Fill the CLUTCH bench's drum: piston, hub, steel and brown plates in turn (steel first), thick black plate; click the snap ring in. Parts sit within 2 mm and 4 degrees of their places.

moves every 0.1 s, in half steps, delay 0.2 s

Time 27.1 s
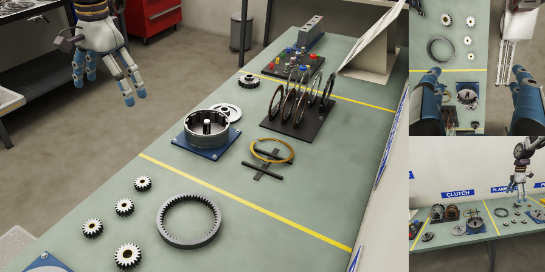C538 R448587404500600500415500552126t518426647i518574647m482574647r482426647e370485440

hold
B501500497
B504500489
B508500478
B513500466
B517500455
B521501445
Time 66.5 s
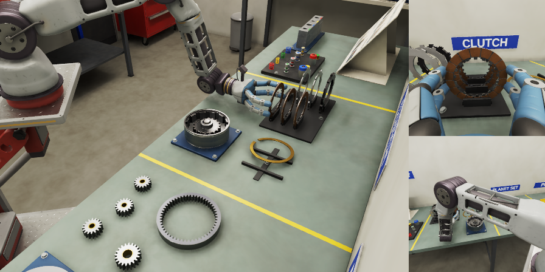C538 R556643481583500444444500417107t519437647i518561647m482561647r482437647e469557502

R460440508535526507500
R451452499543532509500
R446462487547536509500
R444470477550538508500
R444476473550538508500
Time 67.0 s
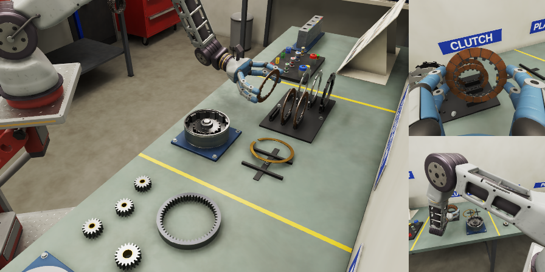C538 R547630481571521432429518432107t519437647i518561647m482561647r482437647e461537504

R446478469549538510500
R446476469549538510500
R445476467549536510500
R445478467550536508500
R446484465549536510500
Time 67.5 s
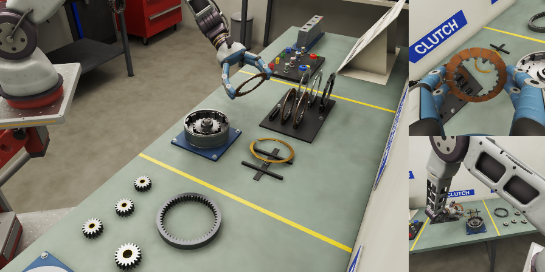C538 R532625474545555430411534470107t519437647i518561647m482561647r482437647e452516498

R446492465549538510500
R446506460549538510500
R445520458549536510500
R446530456549536510500
R447532454549536510500
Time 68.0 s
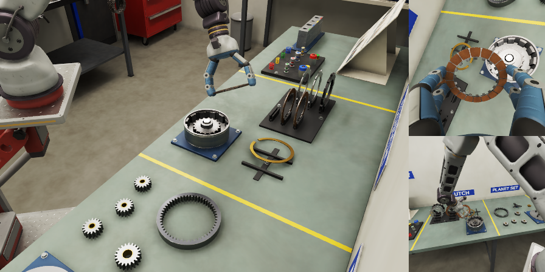C538 R517624466520584450406531514107t519437647i518561647m482561647r482437647e443502484

R445534453549536510500
R448536457547534509500
R456542463544532507500
R470544475536526505500
R482544486523518503500
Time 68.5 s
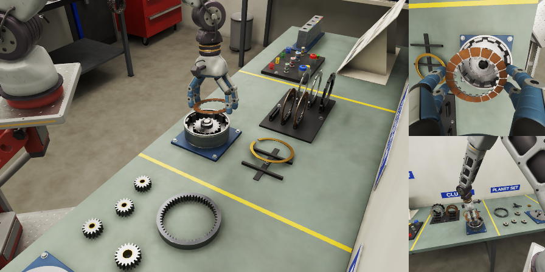C538 R504633456503599485414510550107t519437647i518561647m482561647r482437647e441498467

R494536495512510502500
R496524498505504503500
R500512500
hold
hold
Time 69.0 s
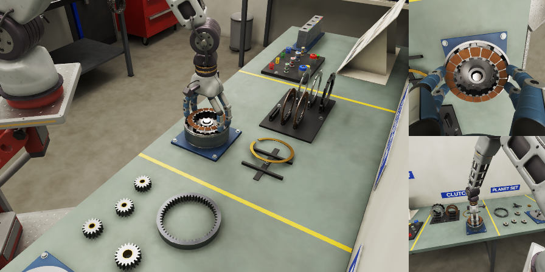C538 R500642454500600500421500561107t519437647i518561647m482561647r482437647e445502458

R500500500
hold
Rt499508501i500485502m500487502r500515502
Rt500503501i500495501m500496501r500505501
Rt500499500i500501500m500501500r500499500
hold
Rt500499500i500501500m500501500r500499500
Rt500499500m500501500
Rt500498500i500501500m500502500r500499500
Rm500501500
hold
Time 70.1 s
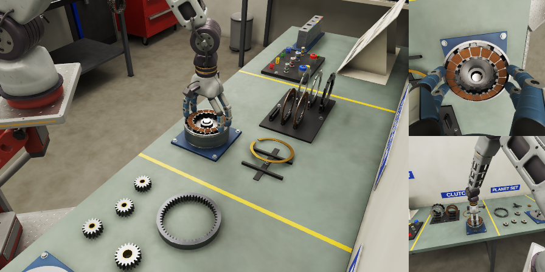C538 R500642454500600500421500561111t519435647i518563647m482563647r482435647e446502458

Rm500499500
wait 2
R502488501496496498500t500499500i500502500m500502500r500498500
R506476505490492497500
R518464518477484497500t500499500i500503500
R532462533466476496500m500502500
R550464551456468493500i500502500
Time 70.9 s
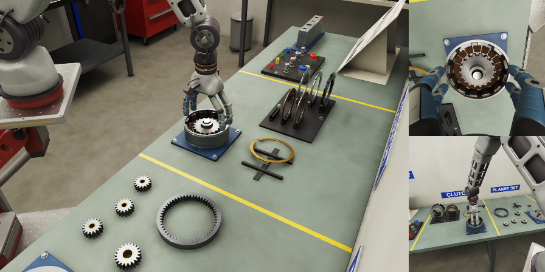C538 R501640454501600497419502559116t519433647i518565647m482565647r482433646e444501460

R563470560451464490500
R571476567448462491500t500500499m500501499
R571476567448462491500
R571478567448462491500
R569480566449462489500
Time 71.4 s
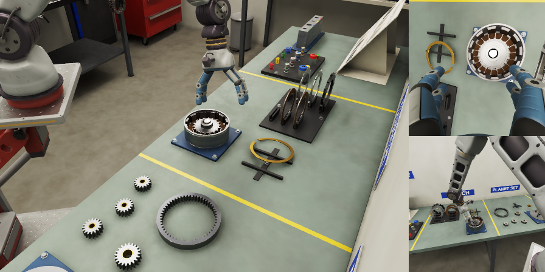C538 R514631465512592463408524530119t519432647i518568647m482567647r482432646e445502478

R572486565449462489500
R576496567448462491500
R584512569448462491500
R588526569449462489500
R591534568449462489500
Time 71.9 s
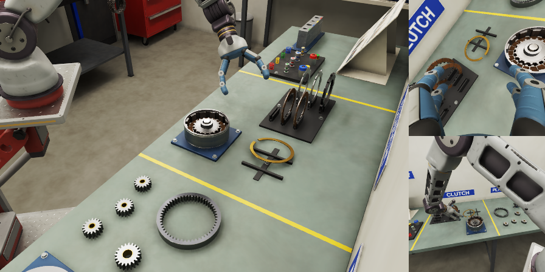C538 R533627481535567435407534485120t519432646i518568647m482568646r482432646e451515497

R593538569448462491500
R594540567448462491500
R593542564448460491500
R592542557451460490500
R588544548453462491500
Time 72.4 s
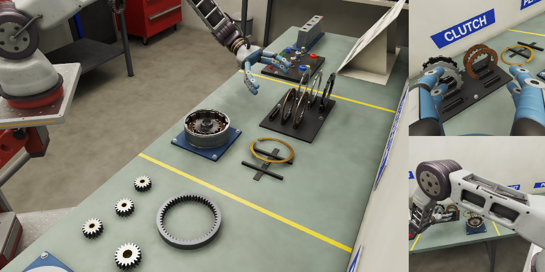C538 R557633498562532428421525444120t519432646i518568647m482568646r482432646e460544512

R578544527459470492500
R567542506467476494500
R554528488481484497500
R543514478492492498500
R531504480
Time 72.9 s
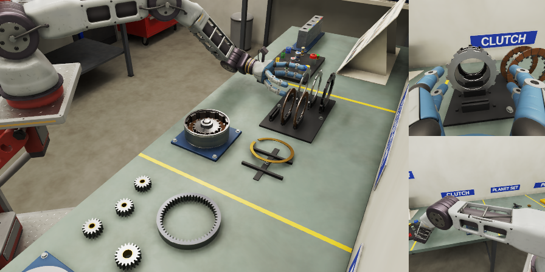C538 R578642509581503442442503419120t519432646i518568647m482568646r482432647e466576514

R520506483
R511500492
hold
hold
hold
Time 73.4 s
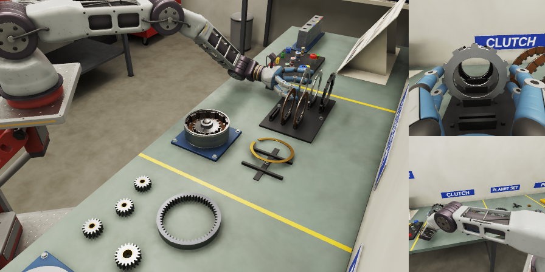C538 R585644505583500444444501417120t519432646i518568647m482568646r482433647e468583510

Rt500502500i500499500m500497500r500502500
Rt500506500i500495500m500494500r500505500
Rm500494500r500505500
Ri500496500m500494500r500505500
Rt500498501i500500499m500498501r500501501
Rt500503502i500493502m500491502r500508502
Rt500509503i500486503m500484503r500516503
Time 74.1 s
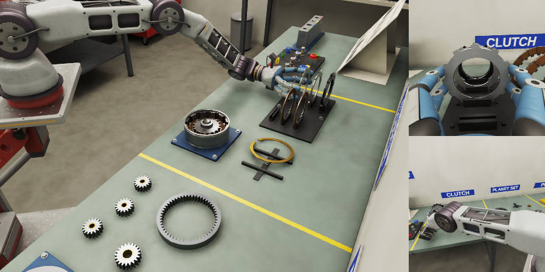C538 R585644505583500445445501417111t519437646i518564647m482564646r482436646e468583510

Rt500513502i500480503m500478502r500522502
hold
R500494500i500482502
R498484499r500520502
R495462502504502502500
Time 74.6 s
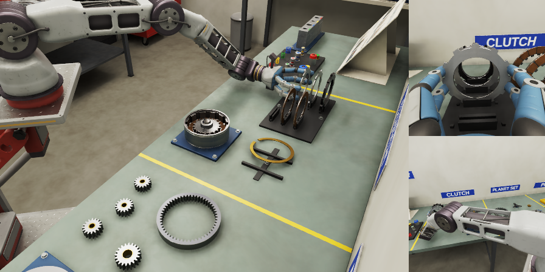C538 R585644505583500445445500417108t519438648i518562647m482562647r482438647e468583510

R489446503510506503500
R474434507522516505500
R453438503534526509500
R434444488545532510500
R419458469551536511500
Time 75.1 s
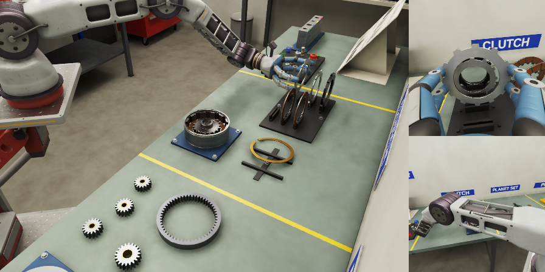C538 R581634506579508439439507421108t519438647i518562647m482562647r482438647e467571511

R409468450553540512500
R405474441554540513500
R404478434554540513500
R402478433554540513500
R402480433553540514500
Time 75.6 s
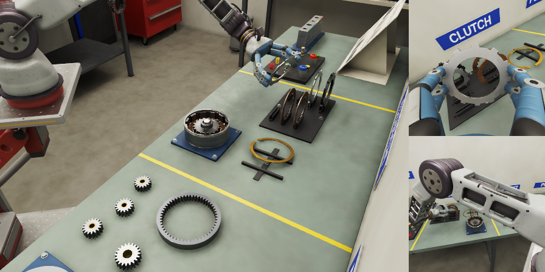C538 R560625496556543430417529452108t519438647i518562647m482562647r482438647e460540509

R402482433554540513500
R404490429554540513500
R402502424554540513500
R402518419553538514500
R401530417553538514500
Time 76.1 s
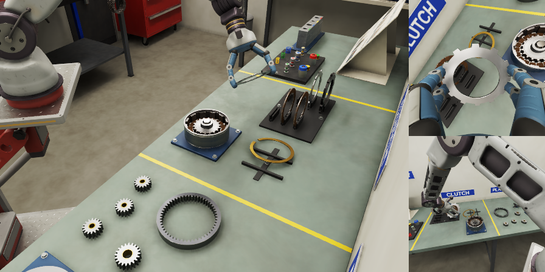C538 R534623479528578444405532497108t519438647i518562647m482562647r482438647e451513494

R402536415554540513500
R403538418553540512500
R413542425551536511500
R429546438545532510500
R453546457532524508500
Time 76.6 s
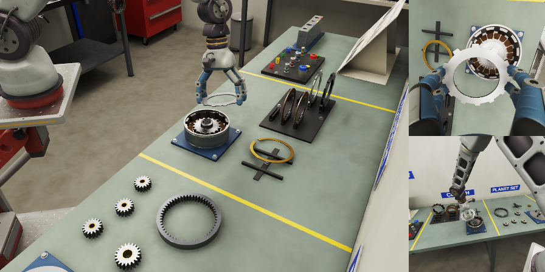C538 R509631461506598479409514539108t519438647i518562647m482562647r482438647e443500472

R474544477521514507500
R491532491512506504500
R497520496
hold
hold
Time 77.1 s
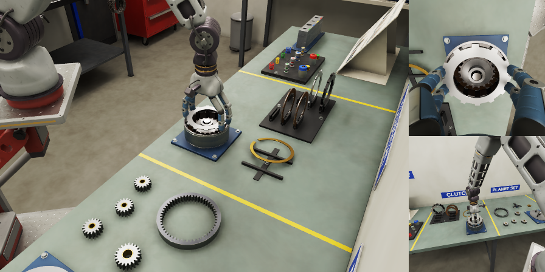C538 R500642454500600501416500554108t519438647i518562647m482562647r482438647e445502458

hold
R502498501498500504500
R502496501496500507500
Rt498511501i501483502m501479502r501520502
R500498500
hold
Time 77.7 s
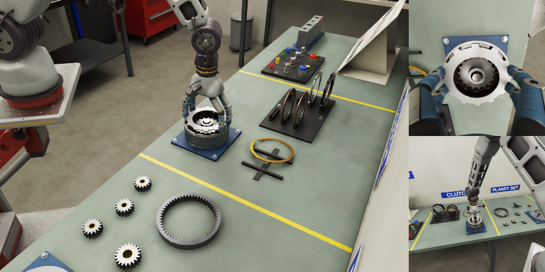C538 R500642454498600500416498554108t519438647i518562647m482562647r482438647e446503459

hold
Rt500505501i501492501m501490502r501510502
Rt501500500i500500501m500500501r500500501
Rt500499500i500501500m500501500r500499500
hold
Rt499499500i500501500m500500499r500499500
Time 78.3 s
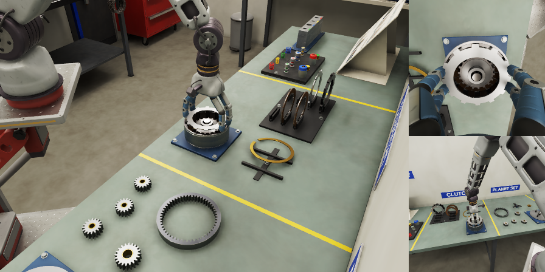C538 R500642454497600499416498554110t519437647i518563647m482563647r482437647e446503459

Rt500499500m500501500
Rt500498500m500502500r500499500
hold
Ri500501500r500499500
Ri500501499m500501500
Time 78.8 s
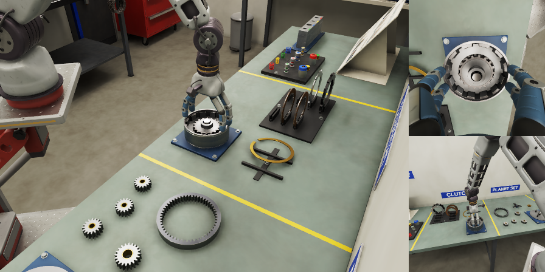C538 R500642454497600499416498554114t519435647i518565647m482565646r482435647e446503459

hold
Rt500499499i500502499m500501500r500499499
R502490501496496500500t500499500m500501500r500499500
R504478505490492497500i500501500
R514466512478484495500
R524462519467476494500
R537466528457468491500
R546470533452464488500
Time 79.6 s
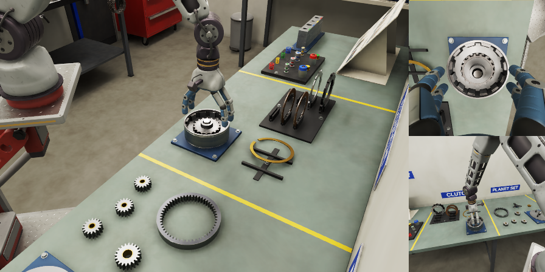C538 R501638454499600492413503549118t518433647i518567646m482567646r482433647e444501462

R551476536450464487500
R552476534450464487500
R550478533450462487500
R550480533450462487500
R552486534450462487500
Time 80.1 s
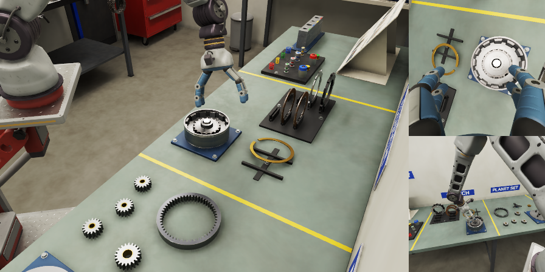C538 R513630461515588455404524516118t518433647i518567646m482567646r482433647e444502478

R557498534449464489500
R562514533449464489500
R566528530450462487500
R566538530450462487500
R567542528450462487500
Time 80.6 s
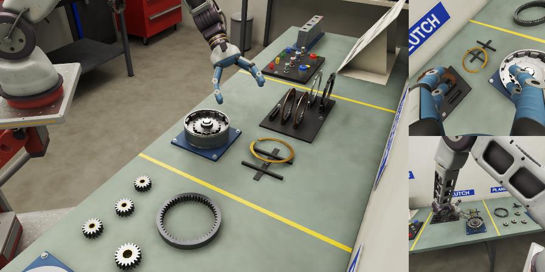C538 R528627469541561432409530473118t518433647i518567646m482567646r482433647e450512493

R568544529450462487500
R568542525452462488500
R568544522452464488500
R567546515454466489500
R563546506462472491500
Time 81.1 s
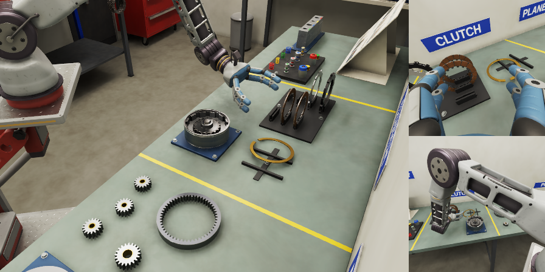C538 R545636476568525431427519434118t518433647i518567646m482567646r482433647e462537502

R557540494470478493500
R548526482482486495500
R540514476
R529502479498498499500
R519502485
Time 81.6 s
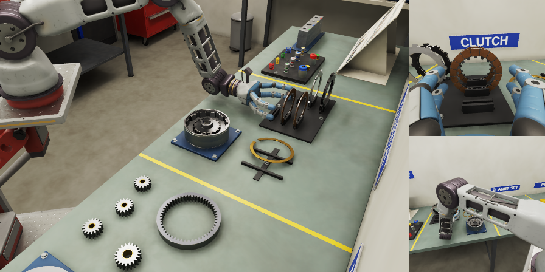C538 R561645478583501444444501417118t518433647i518567646m482567646r482433647e470559499

hold
hold
R500500500
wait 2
Rt500504500i500496500m500496500r500503500
Rt500505500i500495500m500494500r500504500
Rt500505500i500495500r500504500
Ri500495500m500495500r500504500
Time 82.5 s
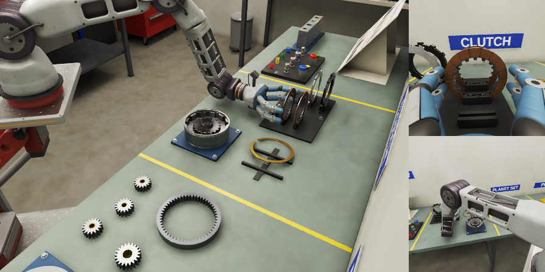C538 R565646475583500445445500417116t518434647i518566647m482566646r482433647e472562496

Rt500500501i500496501m500496501r500503501
Rt500505501i500489502m500489502r500510502
Rt500511502i500483503m500482503r500517503
Rt500513502i500482502m500481502r500520503
R500496500i500482502
R500490500
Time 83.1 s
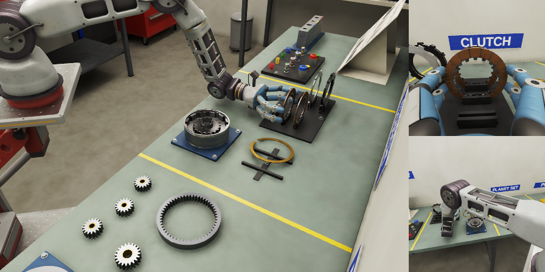C538 R565646475583500445445500417107t519437647i518560647m482561647r482437647e472562496

R497474501502500501500r500519502
R494456503505504503500
R481440506514510503500
R466434509529520506500
R450438505540530510500
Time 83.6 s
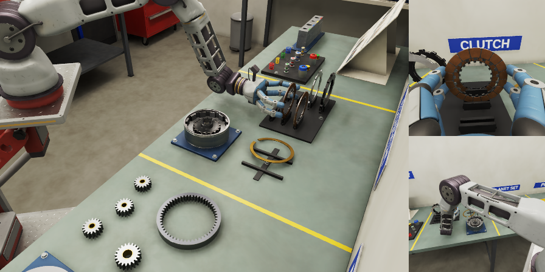C538 R565640475582502443443502418107t519437647i518560647m482561647r482437647e471557496

R440450498548536512500
R433464490553538512500
R429470481553538512500
R427474475553538512500
R428476474553540512500
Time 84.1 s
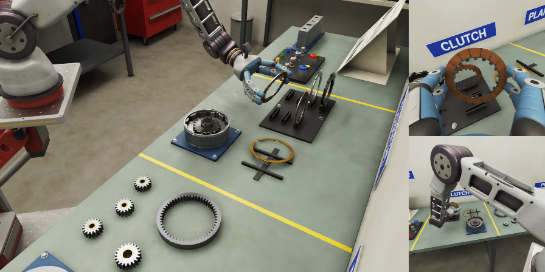C538 R550628474564532430423524441107t519437647i518560647m482561647r482437647e461532499

R429476472554540513500
R429478472553538514500
R428482469553538514500
R427496466553540514500
R427510462554540513500
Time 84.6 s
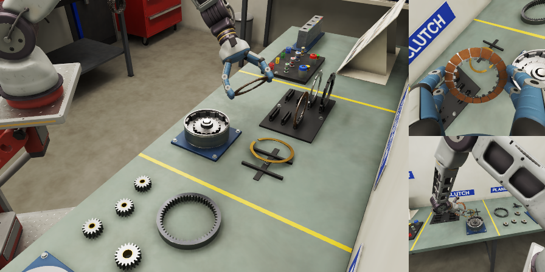C538 R531623468536568437407533482107t519437647i518560647m482561647r482437647e450511490

R428526460554538513500
R429534458554538513500
R430538457552538514500
R434540458550538513500
R440544464548534512500
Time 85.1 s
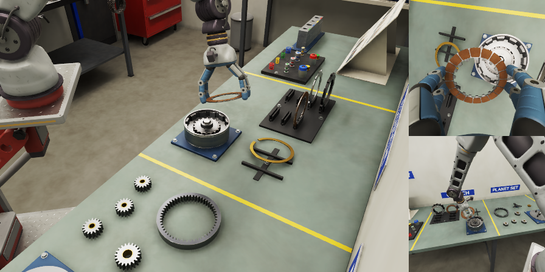C538 R512628460511594467406521527107t519437647i518560647m482561647r482437647e442499475

R456546472539528507500
R474546484527520505500
R490538493516510504500
R496526498
R498512499502502501500
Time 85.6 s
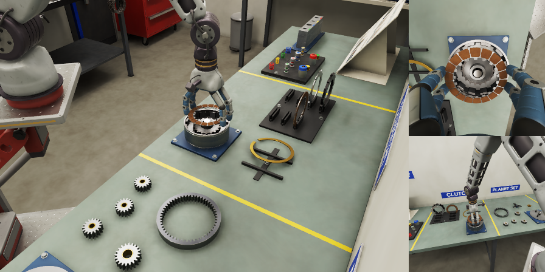C538 R500640454500600498415501553107t519437647i518560647m482561647r482437647e443500460

hold
hold
hold
R500498500501498503500
R500498500502498505500
R500498500
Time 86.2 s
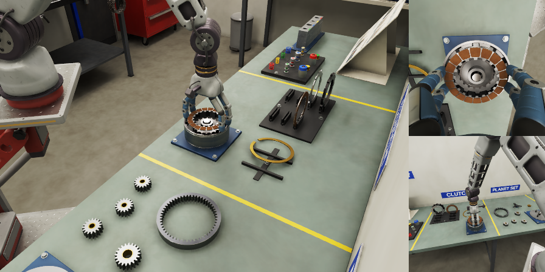C538 R500642454500600500416500554107t519437647i518560647m482561647r482437647e446502459

hold
hold
Rt500506501i500491501m500491501r500510502
Rt500501500i500500501m500500501r500500501
Rt500499500i500501500m500501500r500499500
hold
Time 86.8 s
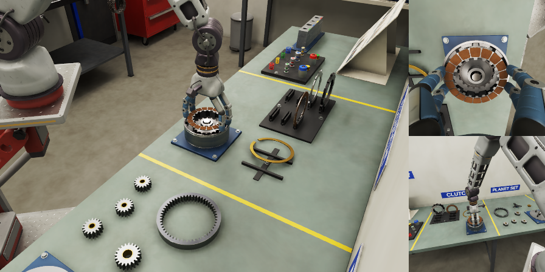C538 R500642454497600500415498553108t519437647i518561647m482561647r482437647e446503458

Rt500499500i500499500m500499500r500499500
Rt500499500i500501500m500501500r500499500
Rt500498500r500498500
Rr500499500
hold
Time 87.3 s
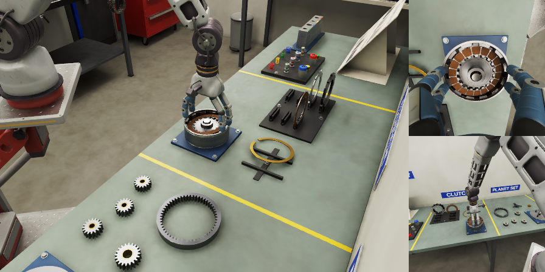C538 R500642454497600500415497553112t519435647i518563647m482563647r482435647e446503458

Ri500502500m500502500
Rt500501500r500501500
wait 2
R502490501494496499500t500498500i500503500m500502500r500498500
R506478505488492498500
R521464520478484495500m500502500
R538462531468476492500
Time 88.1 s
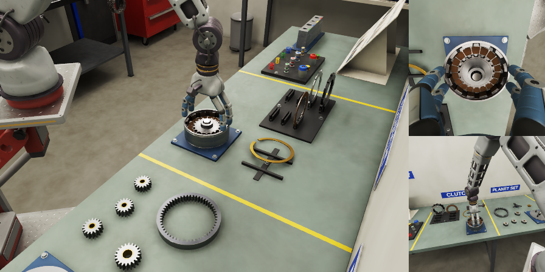C538 R500641454498600498414499552118t519433647i518567647m482567647r482433647e446502459

R559464547458468489500
R573472554452464488500
R578476561450464487500
R578478561450464487500
R581476561450464487500
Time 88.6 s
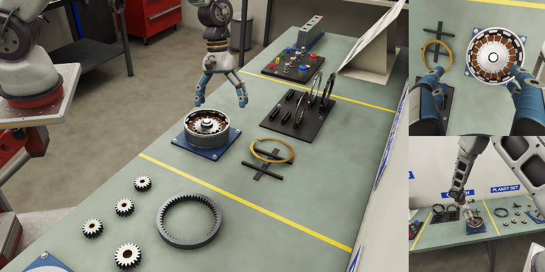C538 R513632463509594467405519526120t519432647i518568647m482568647r482432647e445501473

R581480561450464487500
R584486560450464487500
R586496561450464487500
R593514560450462487500
R599526561450462487500
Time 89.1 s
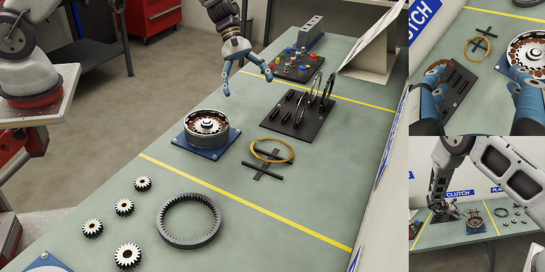C538 R535627477533571438406531485120t519432647i518568647m482568647r482432647e451513492

R603536561448462486500
R605538562448462486500
R604542559450462487500
R605542558450464487500
R602544551450464487500
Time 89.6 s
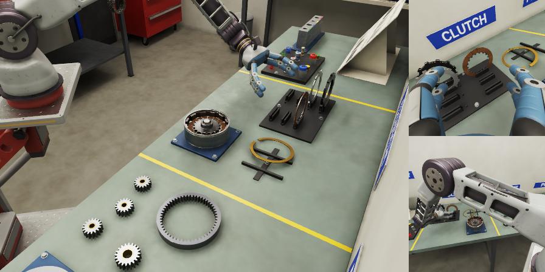C538 R561632493561536429420524444120t519432647i518568647m482568647r482432647e461540507

R596546541454464489500
R582544520462470491500
R570538500470478493500
R555526486482486495500
R543516478492492498500
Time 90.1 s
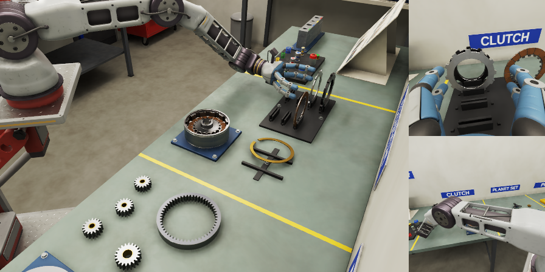C538 R585642503581505441441504420120t519432647i518568647m482568647r482432647e468576510

R532506478
R520504483
hold
hold
R501500498
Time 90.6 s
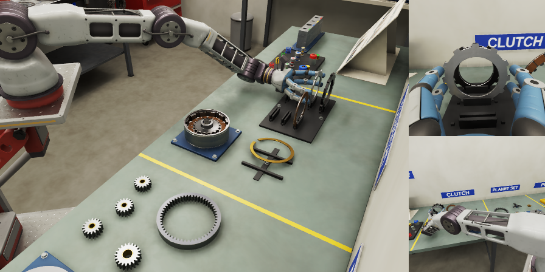C538 R594644500583500445445500417120t519432647i518568647m482568647r482432647e469591505

hold
hold
Rt499503500i500497500m500497500r500502500
Rt499505500i500494500m500495500r500506500
Ri500491500r500509500
Ri500496500m500495500r500504500
